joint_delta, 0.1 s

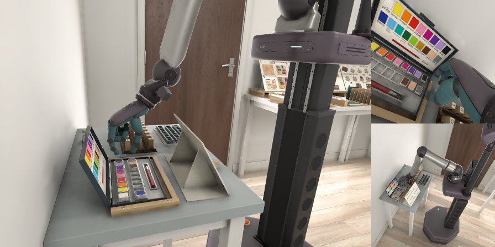R joints 6 72 -3 93 4 -23 3, 590 -78 45, 0 -1 -100, 97 -24 0, 15, tips 15 26 124, 15 68 125, 6 43 75, -10 40 66, -21 39 59. Torso joints 849. Base. Camera 774 505 300, -52 -81 -28, -85 53 5

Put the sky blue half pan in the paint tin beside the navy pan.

R580521526477422500500499t500500500i500500500m500500500r500500500l500500500 B500500500
